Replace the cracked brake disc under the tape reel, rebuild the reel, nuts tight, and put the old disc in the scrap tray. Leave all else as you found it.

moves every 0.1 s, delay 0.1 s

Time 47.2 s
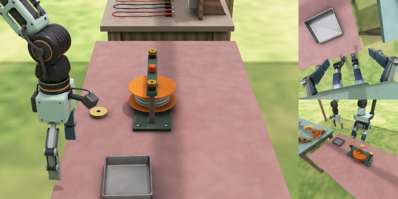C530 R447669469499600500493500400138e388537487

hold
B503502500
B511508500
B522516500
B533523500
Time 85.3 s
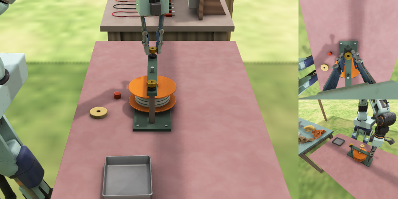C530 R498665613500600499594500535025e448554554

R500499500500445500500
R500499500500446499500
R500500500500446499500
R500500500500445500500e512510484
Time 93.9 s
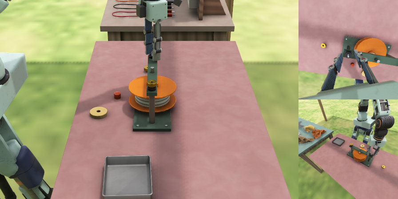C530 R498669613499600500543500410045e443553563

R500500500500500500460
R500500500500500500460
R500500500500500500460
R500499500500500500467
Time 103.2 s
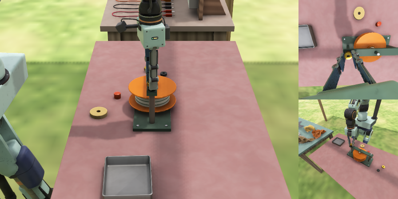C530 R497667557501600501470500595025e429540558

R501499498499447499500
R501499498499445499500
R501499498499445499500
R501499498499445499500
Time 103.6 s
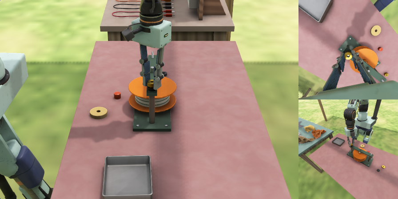C530 R497667558500600501412499548025e431539552

R501499498499445498500
R501499498500444498500
R501499498500445498500
R501499498500444498500
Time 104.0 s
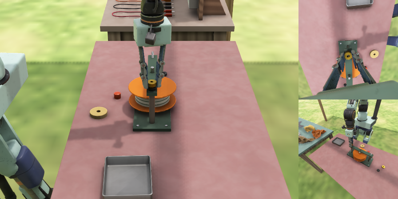C530 R497667558498600501405499469025e433539546

R501499498500445498500
R501499498500445498500
R501499497501445498500
R501498497501444498500
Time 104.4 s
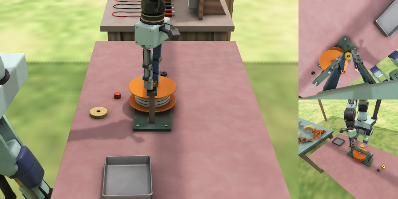C530 R497667558498600499459499409025e435539541

R501498497501444498500
R501498497501445499500
R501498497501446499500
R501498497501445499500
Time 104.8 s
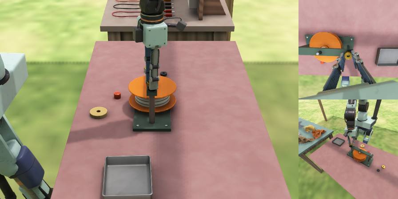C530 R497667558499600499540499408025e436539535

R501498497501445499500e503502480
R501498497500444500500
R501498497500444500500
R501498497500444500500
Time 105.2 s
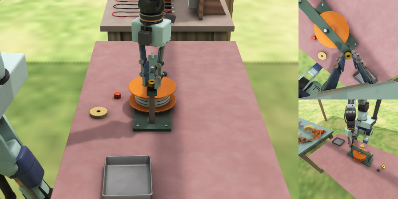C530 R497666558500600499594500466025e437540528

R501498497500444500500
R501498497500445500500
R501498497500444500500
R501498497500444500500
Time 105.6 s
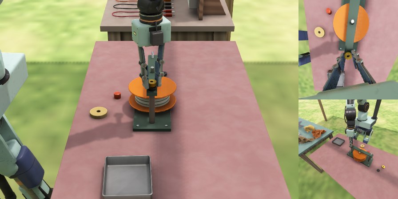C530 R497666558500600499588500547025e439542521

R500498497500445500500
R500498497500444500500
R500498497500446499500
R500498497500453499500
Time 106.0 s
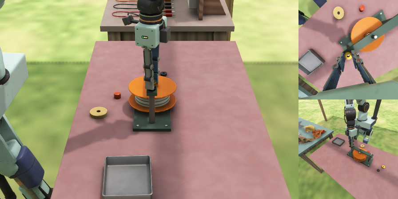C530 R497666558500600500525500597025e441545513

R500498496500463499500
R500498496500478499500
R500498496500492499500
hold
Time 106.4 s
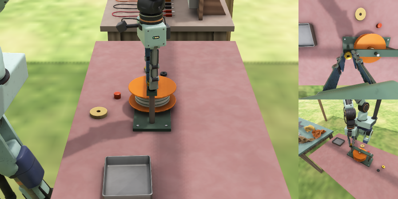C530 R497666558500600501471499596025e443548508

hold
R500499496500501500511
R500500496500504500500
R500500497500519500500
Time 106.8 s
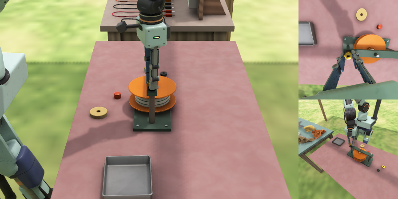C530 R497666558500600501470499595028e443548507

R500500500500535500500
R501500501500547499500
R500500501500552499500e495491517
R500499500500553500500
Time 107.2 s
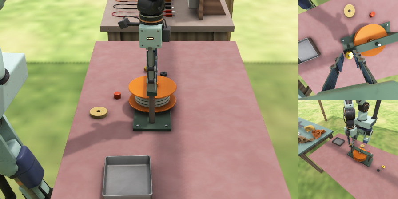C530 R498666557501600500517499599037e441545512

R500500500500554501500
R500500501500554500500
R500500501500555500500
R500499500500555500500
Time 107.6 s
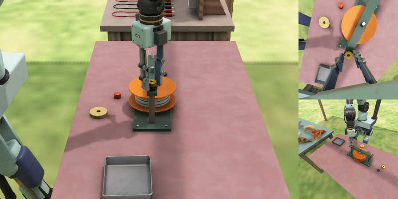C530 R497666557501600499583500556037e439542520

R500499500500555500500
R500500500500555500500
R500500500501554500500
R500500500501554500500
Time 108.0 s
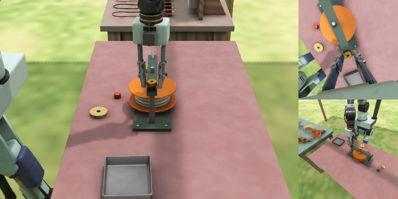C530 R497666557500600499597500476037e437540527

R500500500500555501500
R500500501500554501500
R500500501500555500500
R500500500500555500500
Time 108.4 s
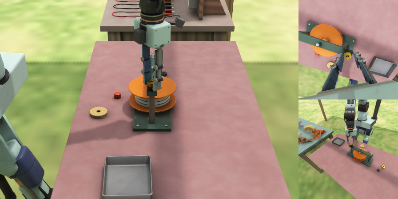C530 R497666557499600499549500413037e436539533

R500500500500555500500
R500500501501555500500
R500500501501555500500
R500500500500555500500
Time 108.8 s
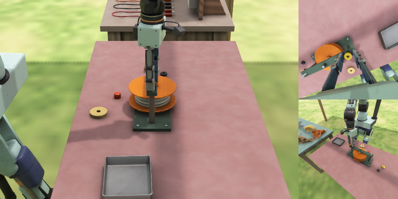C530 R497666557499600500469500405037e434538539

R500500500500554500500
R500500500500555500500
R500500500500554501500
R500500501501554501500
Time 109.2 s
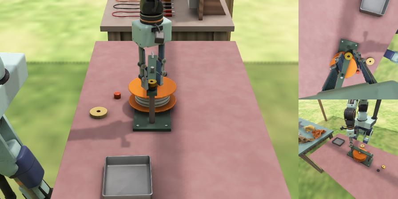C530 R497666557500600501409500459037e432538545

R500500501501555500500
R500500500500554500500
R500500500500554500500
R500500500500555500500
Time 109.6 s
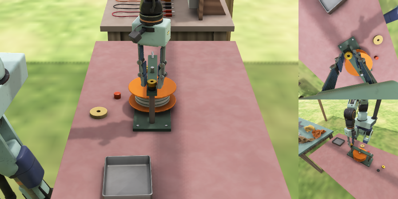C530 R497666558500600501408500538037e431539551

R500500500500553501500
R500500500500547501500
R500501500500538500463
R499500500500521500500
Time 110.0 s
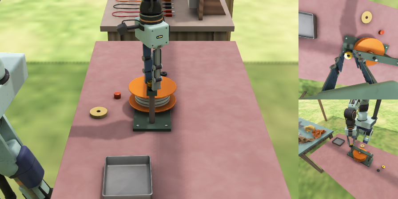C530 R498666558501600501461500592037e429540558

R500500500500508500500
R501500500500501500500
R501500500500496500500
R501500500500481500500
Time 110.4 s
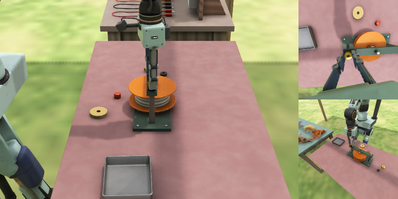C530 R497666557501600500480500598026e429540560

R501500500500464500500
R501500500500452500500
R501500500499447499500
R501500500499445499500
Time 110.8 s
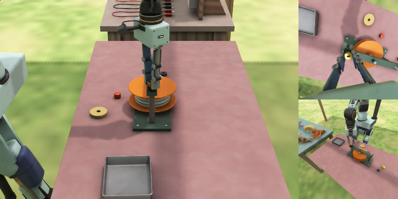C530 R497666558500600501438499579026e430539556

R501500500499444499500
R501500500500446499500
R501500500500445499500e503498482
R501500500500445498500
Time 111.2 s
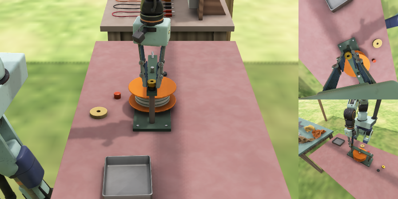C530 R497666558499600501400499508026e432539549

R501500500500445498500
R501499500500445498500
R501499500500445498500
R501499500500446498500
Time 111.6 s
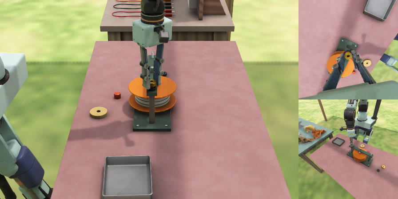C530 R497666558498600500427499431026e434538543

R501499500501445498500
R501499500501445499500
R501499500501445499500
R501499500501445499500
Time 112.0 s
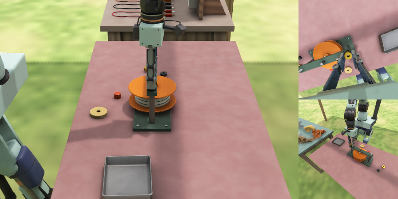C530 R497666558498600499501499400026e435539538

R501499500501445499500
R501499500501445499500
R501499500501444499500
R501499500501445500500
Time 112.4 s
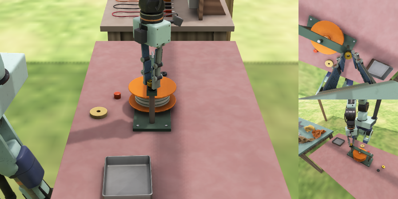C530 R497666558499600498574499432026e436539532

R501499500501445500500
R501499500501446500500
R501499500500446500500
R501499500500445500500e505506479
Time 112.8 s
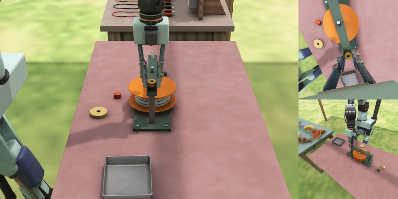C530 R497666558500600499600500509026e438540525

R501499500500445500500
R501499500500444500500
R501499500500445500500
R500499500500446500500
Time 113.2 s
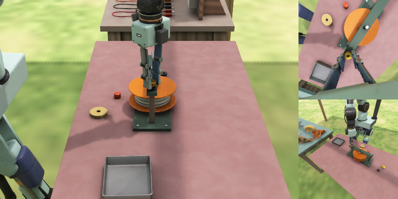C530 R497666558501600499560500580026e440543517

R500499500500447500500
R500499500500454500500
R500499500500463500500
R500499500500479500500
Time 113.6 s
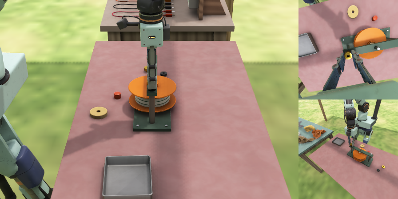C530 R497666558501600500487500599026e442547509

hold
hold
hold
R500499500500500500511
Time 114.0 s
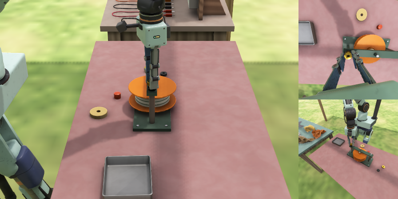C530 R497666558500600501469500595026e443548507

R500500500500504500500
R500500500500519500500
R499501500500536500500
R499500500500546500500
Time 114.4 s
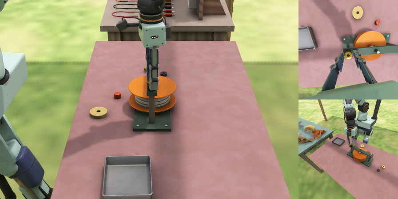C530 R498666558501600501488499599037e442547508

R500500500500553500500
R500500500500554500500
R500500500500555500500
R500500500500554501500
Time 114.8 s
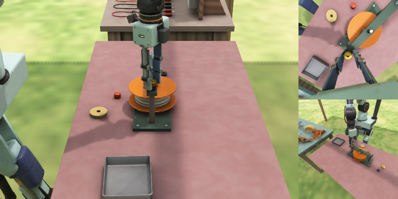C530 R498666558501600500562500578037e440543516

R500500500501554500500
R500500500500555500500
R499499500500554500500
R500499501500555500500
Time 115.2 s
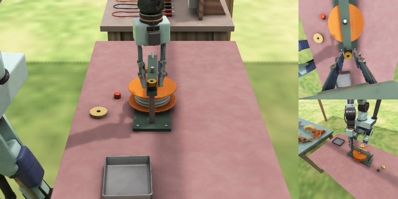C530 R497666558500600499600500507037e438541524

R500500500500554501500
R500500500501554500500
R500500500501554500500
R500500500500554500500
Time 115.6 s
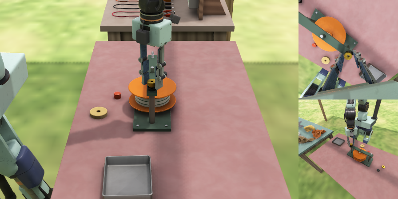C530 R497666558500600500573500432037e436539531

R500500500500555501500
R500500500500554501500
R500500500500555500500
R500500500500554500500
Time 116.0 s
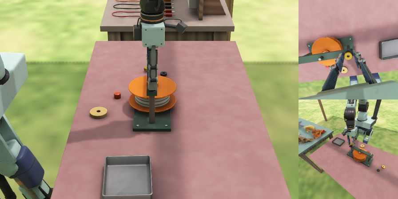C530 R497666558499600500500500400037e435538537

R500500500501555500500
R501500500500554500500
R500500500500553500500
R500500501500554500500
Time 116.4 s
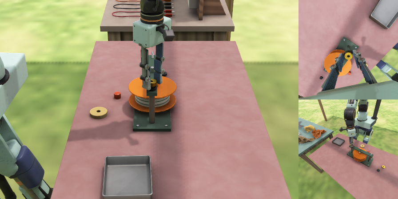C530 R498666558499600500426500433037e433538543

R500500500501555500500
R500500500501554500500
R500500500500553501500
R499500500500554501500
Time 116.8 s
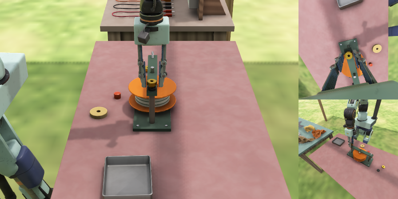C530 R498666558500600501400500509037e431538548

R500501500500554500500
R500501500500555500500e497502512
R500500500500554500500
R500500499500547500500
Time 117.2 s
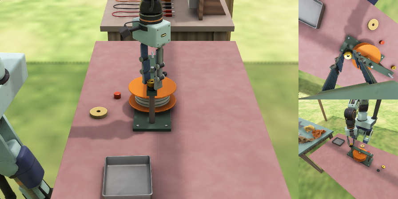C530 R498666558501600501438500579037e430539554

R500500500500538500463
R500500500500522501500
R500500500500508500500
hold
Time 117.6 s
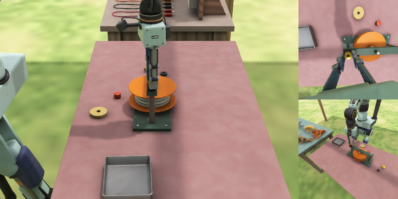C530 R498666558501600500480500598027e429540559

R500500500500496500500
R500500500500480500500
R500500500500464500500
R500500500500453500500
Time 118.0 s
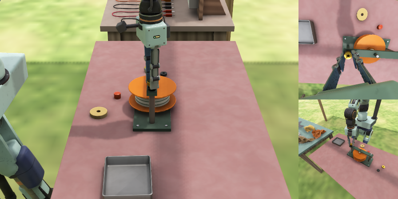C530 R497666558501600500461500592026e429540558

R500499500500448500500
R500499500500445500500
R500499500500446499500
R500499500499445499500
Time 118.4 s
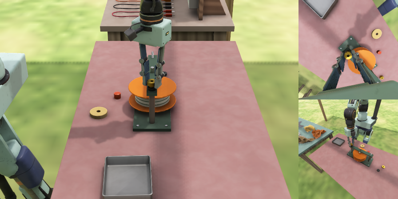C530 R497666558500600501407499538026e431539552

R501499499499445499500
R501499499500445499500
R501498499500445499500
R501498499500445498500
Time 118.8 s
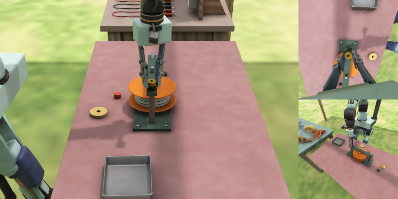C530 R497666558498600501410499457026e433538546

R501498499500445498500
R502498500500444498500
R502498500500446498500
R502498500501446498500
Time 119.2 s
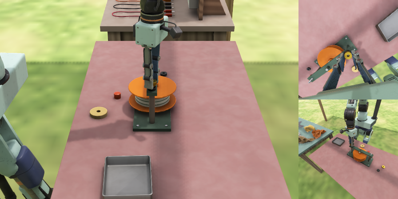C530 R497666558498600500470499405026e434538540

R502497500501445499500
R502497500501446499500
R502497500501445499500
R502497501501444499500
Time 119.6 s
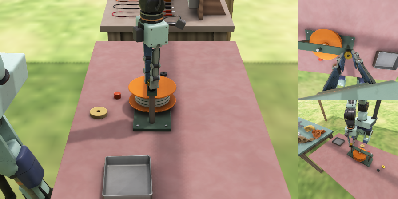C530 R497666558498600499550500413026e435539535

R502497501501445499500
R502497501501445499500e503502481
R502497501501446499500
R501497501501445500500
